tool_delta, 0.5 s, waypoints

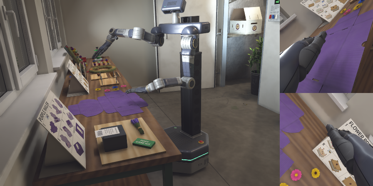R -322 308 2026, 0 100 0, -86 0 -51, 28, tips 55 104 74, 26 141 100, 4 153 102, -17 145 97, -40 123 85. L -52 578 1663, -36 91 22, 78 42 -46, 27, tips 55 -104 74, 26 -140 102, 5 -153 102, -18 -145 97, -40 -123 85. Base. Camera 1346, -2 30 95, 100 7 0

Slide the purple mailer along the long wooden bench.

R500500500500500500501t500500500i500503496m500500500r500500500 L540502541499503509501t500500500i501498497m500500500r500500500l500500500 B500500500
